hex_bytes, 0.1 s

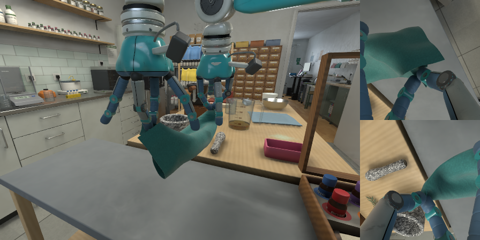R 87 86 401, 8 97 23, -100 7 6, 0, tips 0 0 120, 77 0 121, 0 8 124, -84 0 118. L -51 83 255, 0 100 0, -17 0 -98, 0, tips 0 4 124, 76 0 122, 0 -8 123, -81 0 120. Base. Head 0 17. Camera 1162, 0 30 95, 100 0 0

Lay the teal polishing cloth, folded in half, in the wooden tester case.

800800800800800800E0E8007AA8158238007E58008768287DF8007E6800800800800800800FFF800800800800800800800800800800800800800800800800800
